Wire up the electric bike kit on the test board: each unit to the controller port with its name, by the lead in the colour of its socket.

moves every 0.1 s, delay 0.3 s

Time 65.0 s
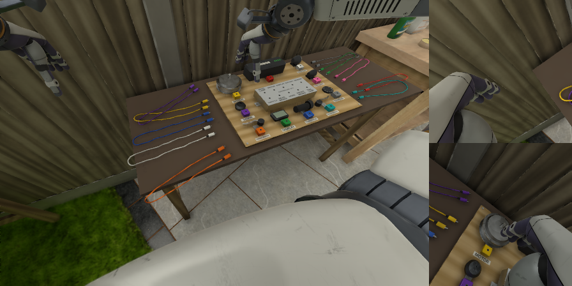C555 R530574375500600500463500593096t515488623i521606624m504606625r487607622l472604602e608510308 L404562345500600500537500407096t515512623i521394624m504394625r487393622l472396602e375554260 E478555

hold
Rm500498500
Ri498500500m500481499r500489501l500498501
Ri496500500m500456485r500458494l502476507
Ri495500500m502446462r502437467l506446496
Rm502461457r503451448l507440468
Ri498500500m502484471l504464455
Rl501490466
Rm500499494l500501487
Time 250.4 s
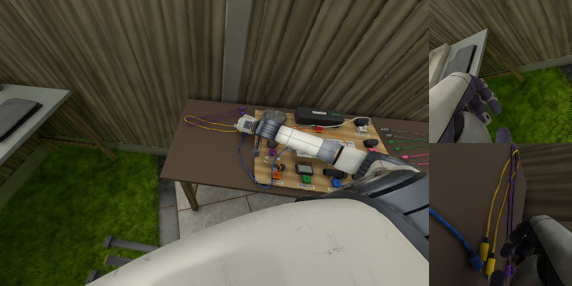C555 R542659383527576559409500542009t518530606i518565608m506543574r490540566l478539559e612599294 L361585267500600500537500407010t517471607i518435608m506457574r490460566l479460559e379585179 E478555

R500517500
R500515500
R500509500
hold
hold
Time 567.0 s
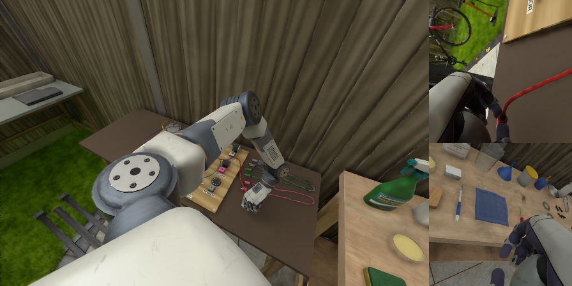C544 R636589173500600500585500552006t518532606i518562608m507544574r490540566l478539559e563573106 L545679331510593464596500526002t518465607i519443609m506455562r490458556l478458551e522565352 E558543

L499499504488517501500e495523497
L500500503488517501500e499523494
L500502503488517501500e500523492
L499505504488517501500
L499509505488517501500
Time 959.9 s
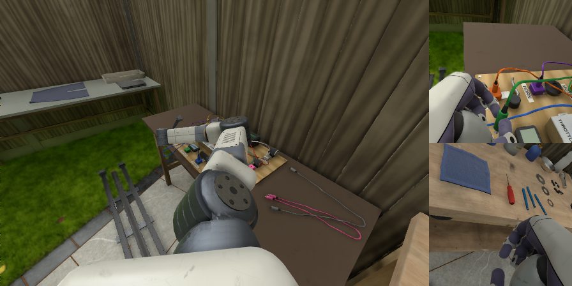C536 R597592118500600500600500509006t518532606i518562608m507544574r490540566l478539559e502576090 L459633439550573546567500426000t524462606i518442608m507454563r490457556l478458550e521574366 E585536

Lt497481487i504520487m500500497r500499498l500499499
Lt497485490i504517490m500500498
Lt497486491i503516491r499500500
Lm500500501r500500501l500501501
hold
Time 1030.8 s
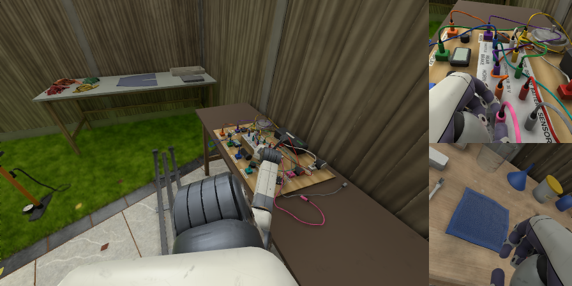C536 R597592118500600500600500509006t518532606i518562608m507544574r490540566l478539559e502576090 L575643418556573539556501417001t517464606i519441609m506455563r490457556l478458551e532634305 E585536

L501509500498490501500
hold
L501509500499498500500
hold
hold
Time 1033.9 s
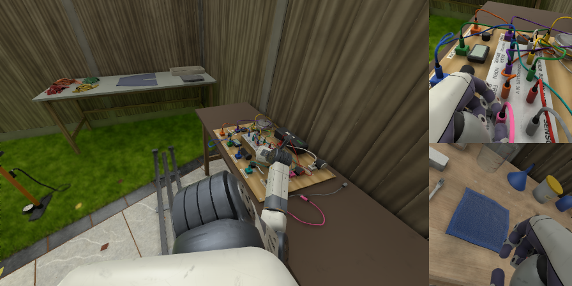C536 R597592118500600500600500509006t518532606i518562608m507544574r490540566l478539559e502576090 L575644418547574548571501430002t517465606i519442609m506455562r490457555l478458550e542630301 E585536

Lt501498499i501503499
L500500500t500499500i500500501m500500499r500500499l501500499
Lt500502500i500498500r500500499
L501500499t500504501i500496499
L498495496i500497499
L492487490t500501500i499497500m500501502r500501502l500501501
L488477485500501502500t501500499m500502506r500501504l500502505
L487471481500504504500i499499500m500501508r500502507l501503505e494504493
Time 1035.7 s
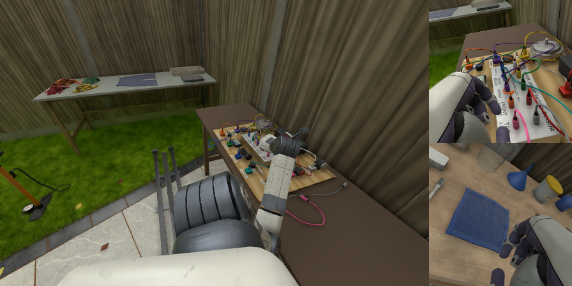C536 R597592118500600500600500509006t518532606i518562608m507544574r490540566l478539559e502576090 L573621403535586537545519413007t517469606i518437608m506457574r490459564l478460558e536633303 E585536

L514494480500514515500
L514495480500515515500
L514497480499515515500
L515498480499515515500
L515499480500515515500
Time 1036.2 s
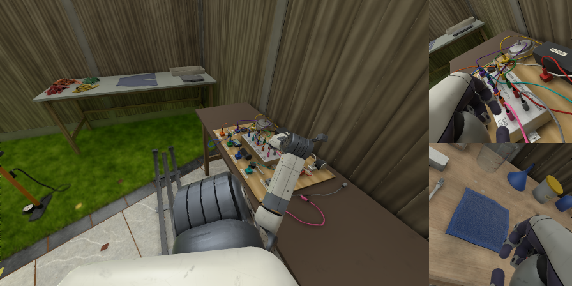C536 R597592118500600500600500509006t518532606i518562608m507544574r490540566l478539559e502576090 L579618394520593530516527405007t517469606i518437608m506457574r490460566l479461560e534633306 E585536

L515500480500515515500
L515502480500514515500
L515504479500515515500
L515506479500515514500
L515508479500515514500
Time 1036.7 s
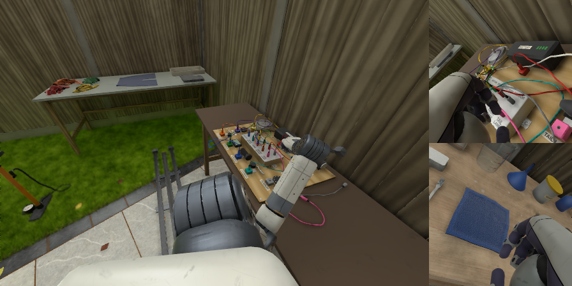C536 R597592118500600500600500509006t518532606i518562608m507544574r490540566l478539559e502576090 L585617384502596527484527405007t517469606i518437608m506457574r490460566l479461560e534633308 E585536

L515510479499514515500e499499505
L516513479500514515500
L515519479500514515500
L515527479500515515500
L513534481499514514500
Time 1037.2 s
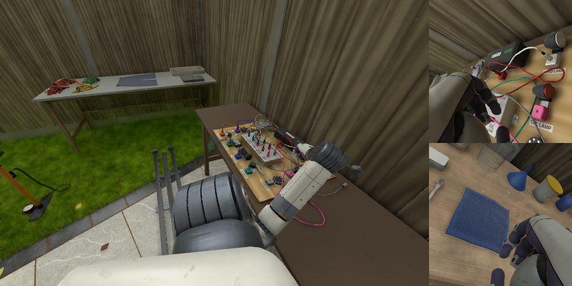C536 R597592118500600500600500509006t518532606i518562608m507544574r490540566l478539559e502576090 L592620373484594529455519413007t517469606i518437608m506457574r490460566l479461560e533632309 E585536

L512539484499512512500
L509538488500509509500
L507534490500507507500
L505523494500505504500
L503512496
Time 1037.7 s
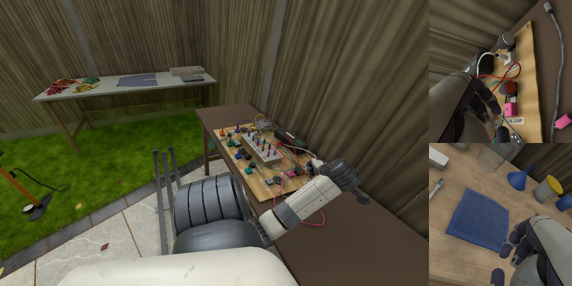C536 R597592118500600500600500509006t518532606i518562608m507544574r490540566l478539559e502576090 L598633364469589534433505426007t517469606i518437608m506457574r490460566l479461560e530634308 E585536

hold
L500500500500500500500
hold
L500500500500500501500t500502500i499499500
L501505498503500503500
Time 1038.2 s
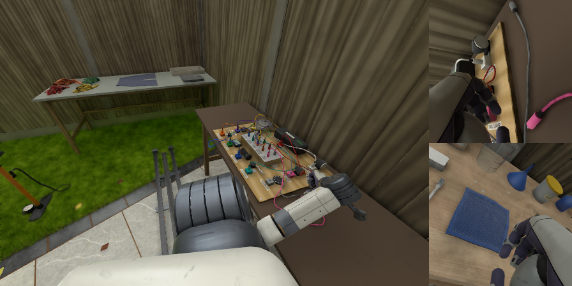C536 R597592118500600500600500509006t518532606i518562608m507544574r490540566l478539559e502576090 L600643361465586537427500431007t517469606i518437608m506457574r490460566l479461560e528635307 E585536

L503511496507499507500t500501500i500499500
L505518494511498511500
L506521493513498513500
L505523493513499513500
L504522495511499511500
L502520497507499507500
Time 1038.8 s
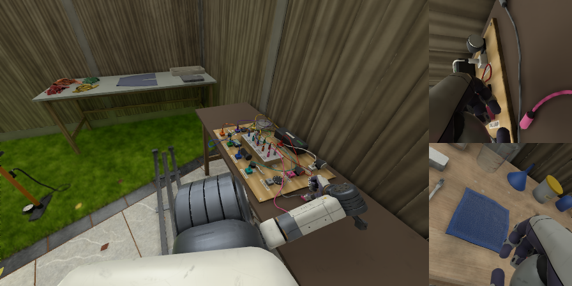C536 R597592118500600500600500508006t518532606i518562608m507544574r490540566l478539559e502576090 L601648360456578545429500430010t517471606i518436608m506457574r490460566l479461560e529635306 E585536

L500518500
L497511503501500501500
L494505506
L493502507
L493503506
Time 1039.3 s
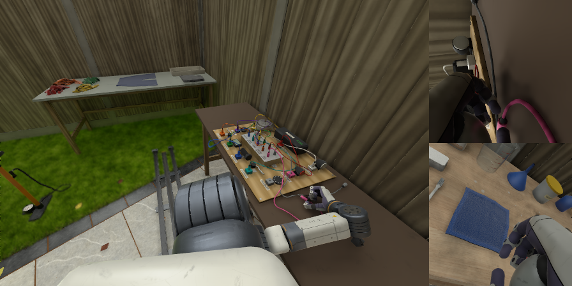C536 R597592118500600500600500509006t518532606i518562608m507544574r490540566l478539559e502576090 L602657359446565553430500429010t517471606i518436608m506457574r490460566l479461560e530635304 E585536

hold
hold
Lt501501501i499499501
hold
hold
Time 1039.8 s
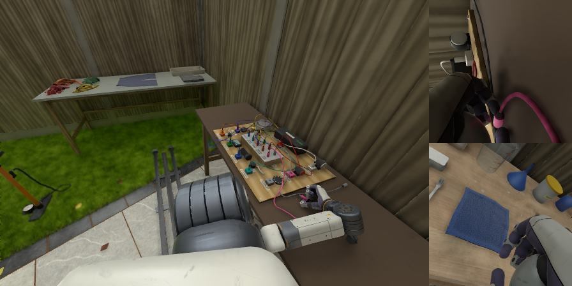C536 R597592118500600500600500509006t518532606i518562608m507544574r490540566l478539559e502576090 L600658361446564554430500429009t517470606i518436607m506457574r490460566l479461560e528635306 E585536

L499504501
L499505501
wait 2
Lt501502502
hold
Lt502502502
Lt501496501i500504501
hold
Li501505500
Lt501497500i501505500
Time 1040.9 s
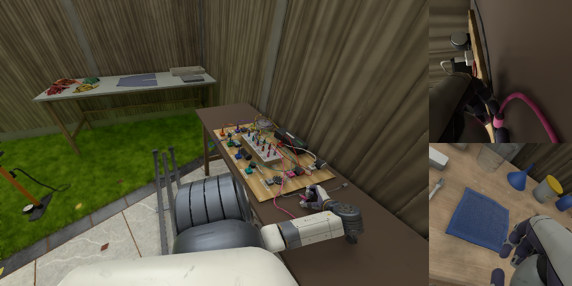C536 R597592118500600500600500509006t518532606i518562608m507544574r490540566l478539559e502576090 L600658361446565554430500429009t517470606i518436607m506457574r490460566l479461560e528635306 E585536

Li501505500
Lt501502500i501505500
Lt501502500i500501500
Lt502490494i502511494m500500498r500500499l500500499
Lt503478487i504520486m500500497r500500497l500500497
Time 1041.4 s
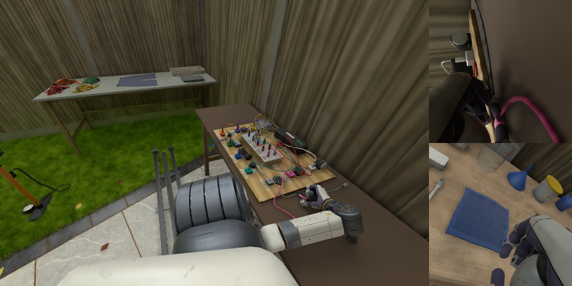C536 R597592118500600500600500509006t518532606i518562608m507544574r490540566l478539559e502576090 L600657361446565554430501429003t517466607i518440608m506457574r490460566l479461560e528635306 E585536

Lt504473481i506525480m500500497
L499504499i506526480m500500497r500500497l501500497
L499500499t504473481m500500497r500500497
L499495499m500500497l501499498
L500490500i506527479m500500497r500500497l500499498
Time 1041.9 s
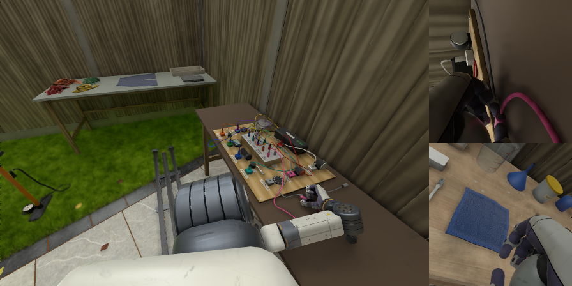C536 R597592118500600500600500509006t518532606i518562608m507544574r490540566l478539559e502576090 L600657362446564554430501429001t518465605i519441607m506457571r490460563l479461557e528635306 E585536

L500484500t503477483i505525482m500500497l500500498
L500480500t503481487i505521486m500500497r500499497l500500498
L500484500t502485490i503518489m500500497r500499497l500499498
L500491500t502488492i503514491m500500497l500499498
L500498500t501488492m500499498r500499498l500499498
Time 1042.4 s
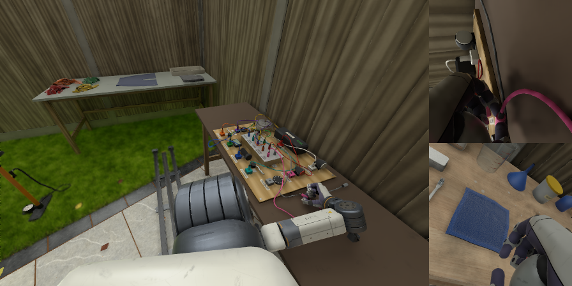C536 R597592118500600500600500509006t518532606i518562608m507544574r490540566l478539559e502576090 L599653361446564554430500429000t518464606i519441608m506457566r490460559l479460554e528635306 E585536

hold
hold
L499488504498498496500i503513492m500499500r500498500
L499475508496496491500e503497507
L499463513494495486500
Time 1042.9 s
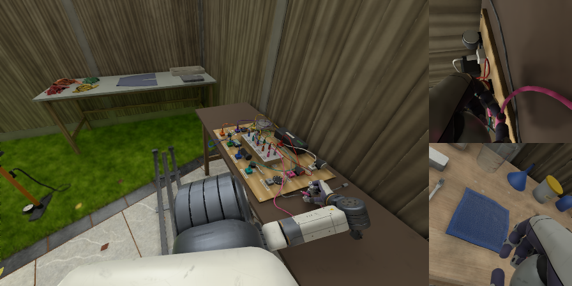C536 R597592118500600500600500509006t518532606i518562608m507544574r490540566l478539559e502576090 L599650361446564554430500429001t518465606i518441608m506456563r490459556l478459551e529635306 E585536

L499459515493494484500
L499461515493493482500
L499468514493493482500
L498475513492493482500
L498481512492493482500
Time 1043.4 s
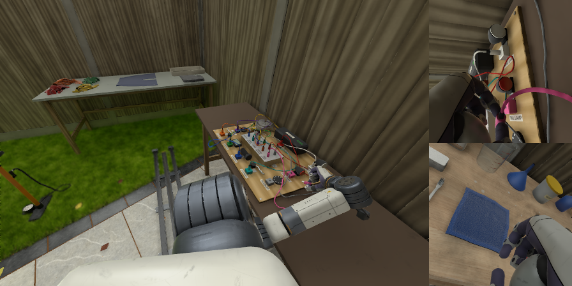C536 R597592118500600500600500509006t518532606i518562608m507544574r490540566l478539559e502576090 L599636366456578544436506424002t518465606i518441608m506455563r490457556l478459551e532633309 E585536

L499486511493492482500
L499489511493492482500
L499493512493493482500
L499495512493493481500
L499497512493493481500e499501499
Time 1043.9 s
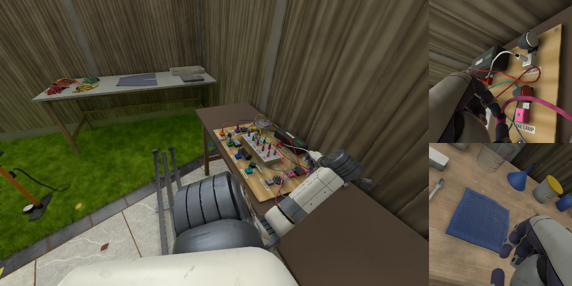C536 R597592118500600500600500509006t518532606i518562608m507544574r490540566l478539559e502576090 L600626371478593528449514415002t518465606i518441608m506455563r490457556l478459551e536631309 E585536

L498497512493493482500e493501507
L498498514492493482500e492501507
L498500514492493482500e497501500
L499501514492493481500e497502498
L499502513493493482500e491503503
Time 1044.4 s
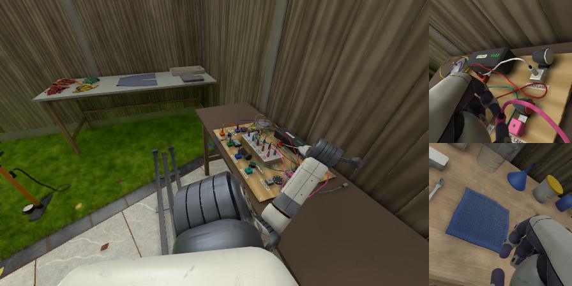C536 R597592118500600500600500509006t518532606i518562608m507544574r490540566l478539559e502576090 L600624377506599515465516408002t518465606i518441608m506455563r490457556l478459551e536631308 E585536

L499502514493493482500e491503503
L498503515493493482500e496503497
L499503515492492481500e497503496
L499504515492492481500e490503501
L499504515493493482500e490503501
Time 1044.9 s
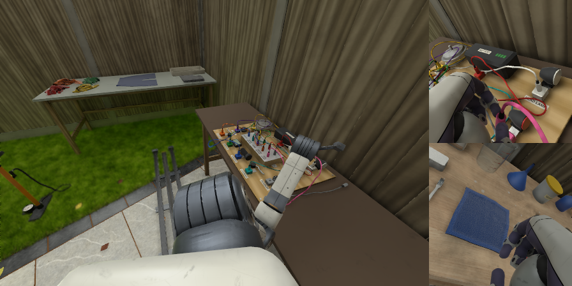C536 R597592118500600500600500509006t518532606i518562608m507544574r490540566l478539559e502576090 L601624383535593505481512403002t518465606i518441608m506455563r490457556l478459551e533632310 E585536

L498504514493494483500e495503497
L499504511494495486500e494503499
L499504508496495489500e489503503
L498511505498497494500e486504501
L497521502e487505496
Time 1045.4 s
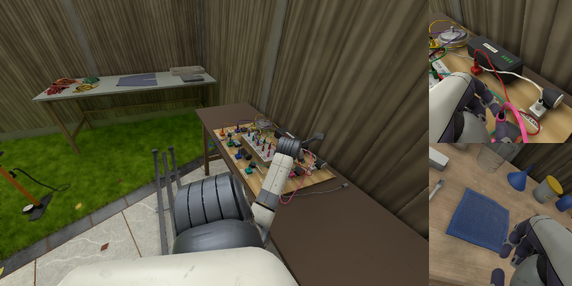C536 R597592118500600500600500509006t518532606i518562608m507544574r490540566l478539559e502576090 L601626390562579499495503400002t518465606i518441608m506455563r490457556l478459551e531633309 E585536

L496527500e482506496
L494526499e476506500
L488519500t501486493i503515492e475505501
L483512500
L480506500
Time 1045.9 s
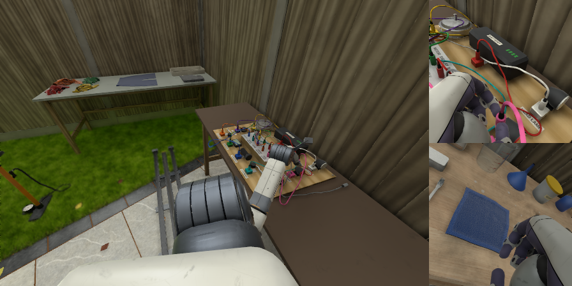C536 R597592118500600500600500509006t518532606i518562608m507544574r490540566l478539559e502576090 L600634392567574499498500400002t518465606i518441608m506455563r490457556l478459551e524636308 E585536

L481505500
L488502500
hold
hold
hold
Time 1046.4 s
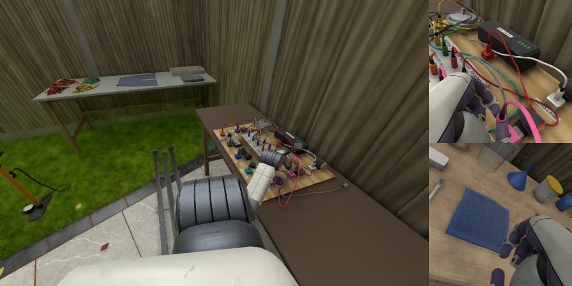C536 R597592118500600500600500509006t518532606i518562608m507544574r490540566l478539559e502576090 L592639392567574499498500400002t518465607i518442609m506455563r490457556l478459551e514638307 E585536

hold
hold
hold
hold
L506494499501500499500
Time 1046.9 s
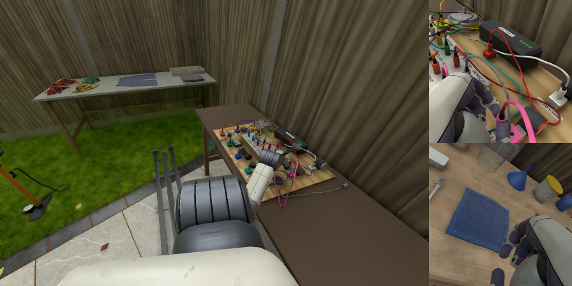C536 R597592118500600500600500509006t518532606i518562608m507544574r490540566l478539559e502576090 L592639392567574499498500400002t518465607i518442609m506455563r490457556l478459551e513638307 E585536

L512489499502500499500
L519491498502500499500
L520500499
L515512499
L505520501e492502500
L498521501e482503503
L495516501e481502504
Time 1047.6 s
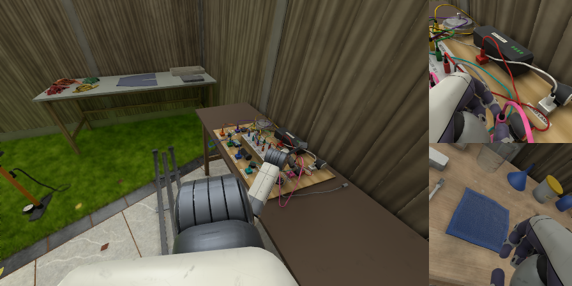C536 R597592118500600500600500509006t518532606i518562608m507544574r490540566l478539559e502576090 L598636392568573500498502400002t518465607i518442609m506455563r490457556l478459551e518637308 E585536

L496512501
L497510500
L499508500
L499507499
L500505500
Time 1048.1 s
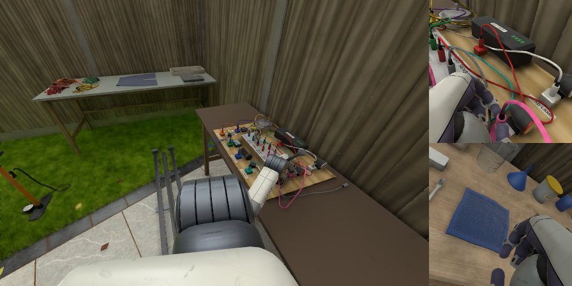C536 R597592118500600500600500509006t518532606i518562608m507544574r490540566l478539559e502576090 L598644392568573501498502400002t518465607i518442609m506455563r490457556l478459551e513638308 E585536

Lt502482489i504517488
Lt502479487i504520486
Lt502476484i505522483
Lt503474482i506524481
Lt503472479i506526478
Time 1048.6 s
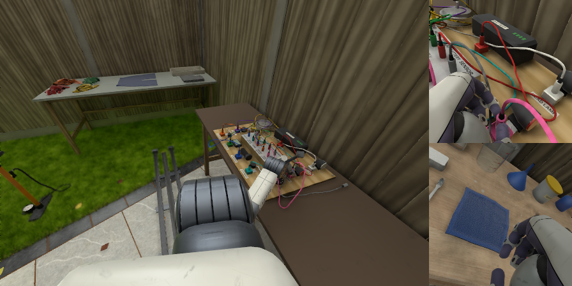C536 R597592118500600500600500509006t518532606i518562608m507544574r490540566l478539559e502576090 L598646392568573501498503400002t518465607i518442608m506455563r490457556l478459551e512638308 E585536

Lt504471478i507527477
Li507527477
L500503500500500500500
L500504500
L500505499500499500500
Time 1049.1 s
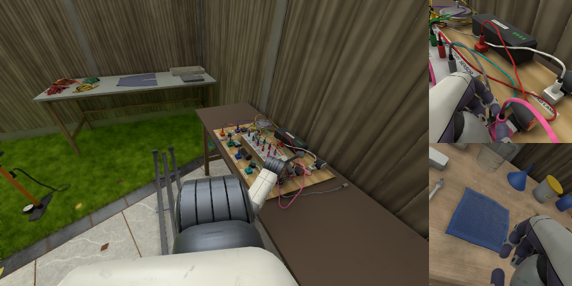C536 R597592118500600500600500509006t518532606i518562608m507544574r490540566l478539559e502576090 L598646392568573501498503400002t519465606i518442609m506455563r490457556l478459551e512638308 E585536

L500505499500497500500e498501498
L501506499500495500500e497501498
L501507499500492501500e497501498
L501508499500490501500e500501495
L501508498499488501500e502501494
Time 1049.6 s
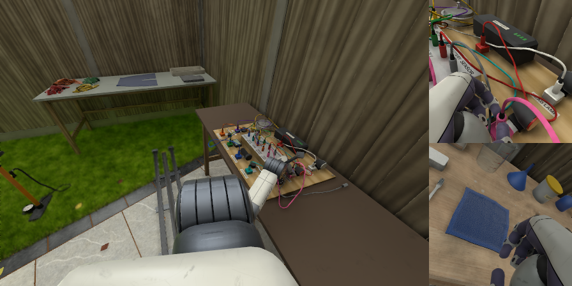C536 R597592118500600500600500509006t518532606i518562608m507544574r490540566l478539559e502576090 L598647392569573502500503400001t519465607i518442608m506455563r490457556l478459551e512638307 E585536

L501508498499487500500e504501494
L501508499499487500500e504501496
L501507499499490501500e504501498
L502507499499494501500e503500499
L502506500
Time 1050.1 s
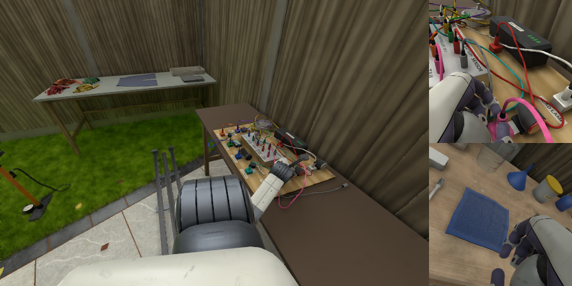C536 R597592118500600500600500509006t518532606i518562608m507544574r490540566l478539559e502576090 L598647392567573514517504401001t520464607i518442608m506455563r490457556l478459551e512639306 E585536

hold
hold
L501507501499508501500
L501507502499516501500
L501507502500520500500
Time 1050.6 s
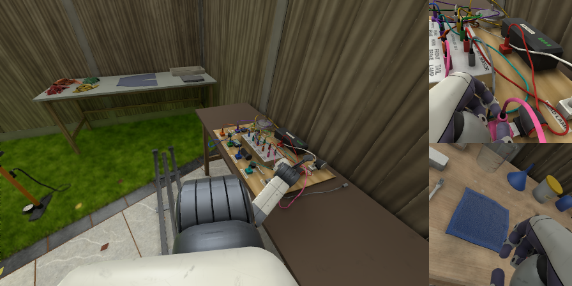C536 R597592118500600500600500509006t518532606i518562608m507544574r490540566l478539559e502576090 L598647392566573521526504404001t520465607i518442608m506455563r490457556l478459551e513639306 E585536

L501507502500519500500
L501508500499509500500
L501509499499497501500
L501510499499489501500
L502511498499486501500
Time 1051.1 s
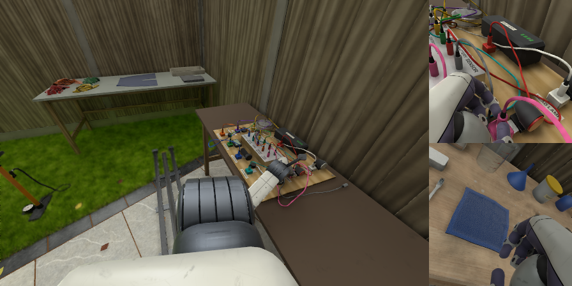C536 R597592118500600500600500509006t518532606i518562608m507544574r490540566l478539559e502576090 L598647392569572506504505400001t520465607i518442608m506455563r490457556l478459551e504637315 E585536

L502511499499485501500e521506478
L502510499499486501500e516503485
L501508499499491501500e509501492
Le503501496
hold
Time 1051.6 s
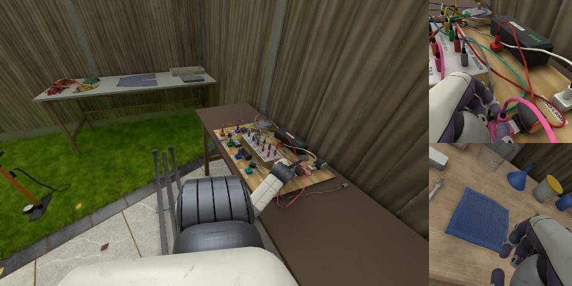C536 R597592118500600500600500509006t518532606i518562608m507544574r490540566l478539559e502576090 L598648393567573516518504402001t520465607i518442608m506455563r490457556l478459551e509639308 E585536

hold
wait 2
L501505500t502474481i506526481
L501502500t501478485i505523485m500500499r499500499l500499500
L501500501t500481489i504519488
L501499501t500485492i503515491
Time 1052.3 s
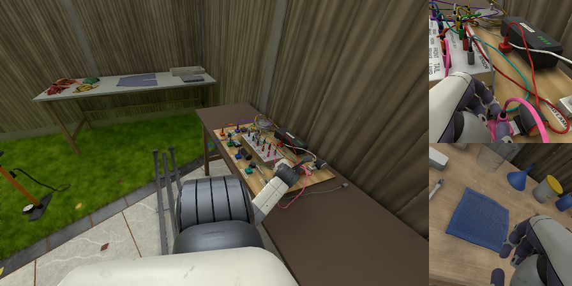C536 R597592118500600500600500509006t518532606i518562608m507544574r490540566l478539559e502576090 L598648392565573521525505403001t520464606i518441608m506455563r490457556l478459551e512639307 E585536

Lt500487493i503513493
L501499500t499489494i502512494
Lt499490494i500511494m500500501
Lt500490495
L500500500t501491496i502509495
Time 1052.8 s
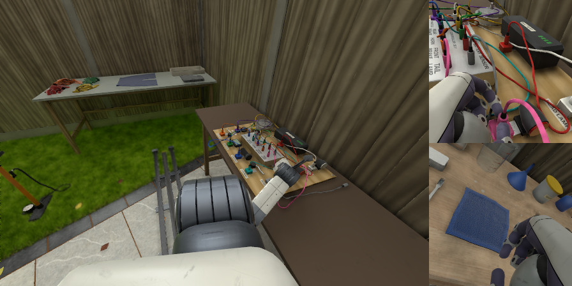C536 R597592118500600500600500509006t518532606i518562608m507544574r490540566l478539559e502576090 L598648392565573520526504403001t519465607i521442609m506455562r489457555l478458550e512639307 E585536

Lt500494497i501506496
Lt500496498i501505497m500500501r500500501l501501501
L500498500m500501502r500501502l501501502
Lm500501503r500501503l501501502
Ll501501502
Lt500495497i501506497
Lt500494497
Li502507497m500499499r500500499l500499499
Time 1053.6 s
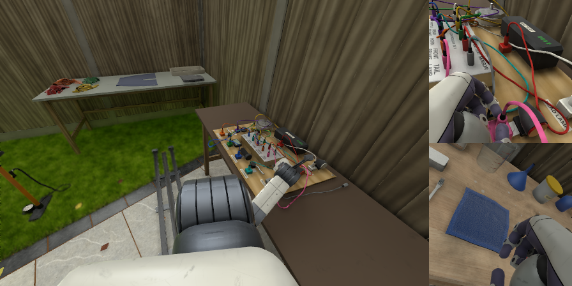C536 R597592118500600500600500509006t518532606i518562608m507544574r490540566l478539559e502576090 L598648392565573520526504403002t518465607i518442609m506456565r490458558l478459552e512639307 E585536

Li502507496r500499498
Lt501496497i501504497m500500501r500500501l500500501
L500500500t500500498i499499498m500501505r500502503l500500503
Lt500503500i499495499m500500506r500502507l500501503
L498498498t500503500m500500506l500501503
L492491496i499496500m500500502r500500505l500500503
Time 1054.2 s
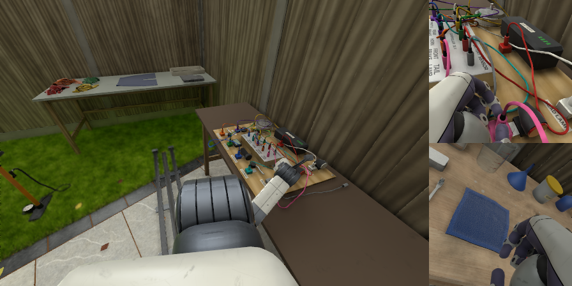C536 R597592118500600500600500509006t518532606i518562608m507544574r490540566l478539559e502576090 L598648392565573520526504403002t517465607i519442609m506455565r490457558l478459553e512639307 E585536

L485483494i499499500m500500502r500500502l501500502
L482473493502502501500m500500502
L484468492504506502500l501500501e480498510
L493465493507511503500l500501501
L503467494509515505500m500500501
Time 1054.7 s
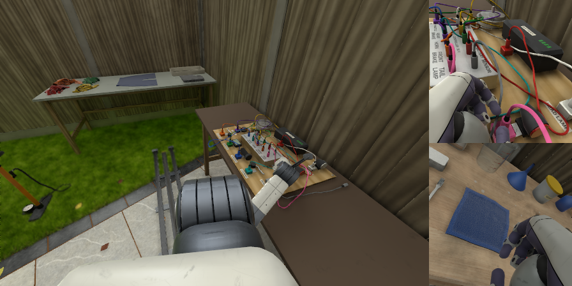C536 R597592118500600500600500509006t518532606i518562608m507544574r490540566l478539559e502576090 L595644391565573520526504403007t517469607i518437608m506456572r490460566l478460558e510639306 E585536

L510469495511516506500
L513473496511516506500l501500501
L515477496511517505500
L515480495511517505500
L516484495511517505500
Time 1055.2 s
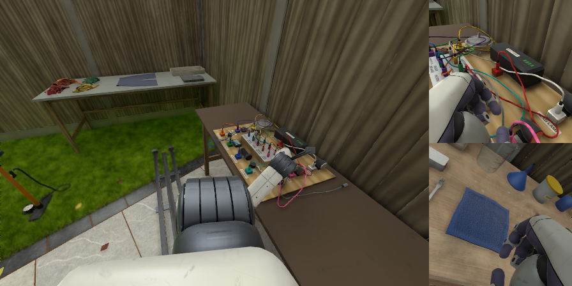C536 R597592118500600500600500509006t518532606i518562608m507544574r490540566l478539559e502576090 L593628388564575518507517402008t517469607i518437608m506456574r490460566l478461559e503637314 E585536

L517487495511516506500e489485527
L517490495511517506500
L517492494511517505500
L518494494511517505500
L519496494511516505500
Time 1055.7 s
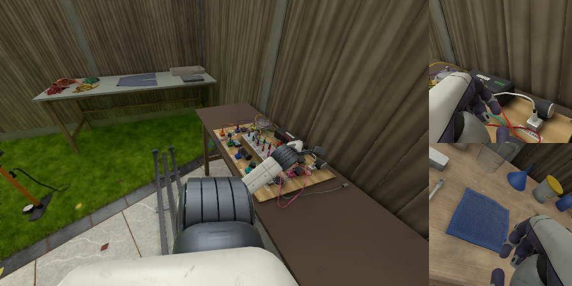C536 R597592118500600500600500509006t518532606i518562608m507544574r490540566l478539559e502576090 L601619385561578515477535409007t517469607i518437608m506456574r490460566l479460559e498630327 E585536

L519496494511516505500
L519497494511516505500
L518496494511517506500
L518497494511517506500
L518497494511517505500
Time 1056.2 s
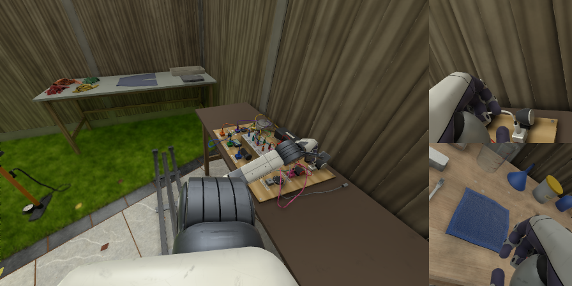C536 R597592118500600500600500509006t518532606i518562608m507544574r490540566l478539559e502576090 L610616382557581513450547427007t517469607i518437608m506456574r490460566l479460559e495622339 E585536

L519497494511516505500
L519496493511516505500
L519496493511517506500e508461527
L519497494511517506500e509458526
L519497494511516505500e512457523
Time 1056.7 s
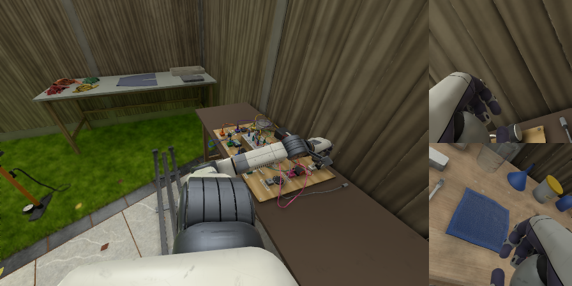C536 R597592118500600500600500509006t518532606i518562608m507544574r490540566l478539559e502576090 L619615379553584513428553455007t517469607i518437608m506456574r490460566l479460559e496609352 E585536

L519497493511516505500e515460518
L518496493511517505500e518464514
L518496494511517506500e520471510
L518497495511516506500
L519497495511516505500
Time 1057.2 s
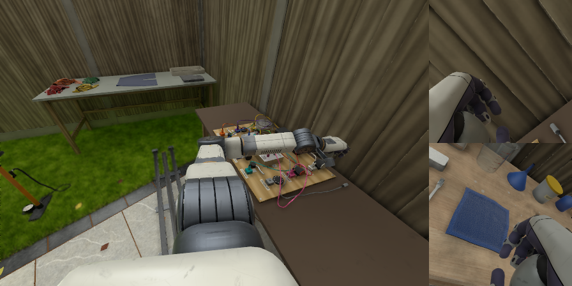C536 R597592118500600500600500509006t518532606i518562608m507544574r490540566l478539559e502576090 L628613375549586515415551487007t517469607i518437608m506456574r490460566l479460559e502589363 E585536

L519497493511517505500
L519497492511517506500
L519497492511517506500
L519497493511516505500
L518497493511516505500
